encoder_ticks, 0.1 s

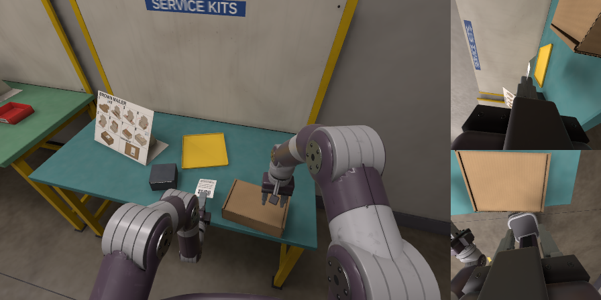R joints -5 19 35 89 0 38 13, 447 -155 234, -2 0 -100, -14 -99 0, 51. L joints -15 59 62 66 9 -96 -89, 531 101 133, 100 -10 -1, -1 0 -100, 0. Torso joints 794. Base. Camera 24 1 893, 71 1 -70, 2 -100 0
1992,2263,2445,3063,2049,2480,2197,51,1878,2714,2756,2800,2155,954,1034,0,794,0,0,2048

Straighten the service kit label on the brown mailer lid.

1992,2354,2405,2961,2059,2523,2280,60,1773,2716,2750,2795,2215,965,1039,0,794,0,0,2048
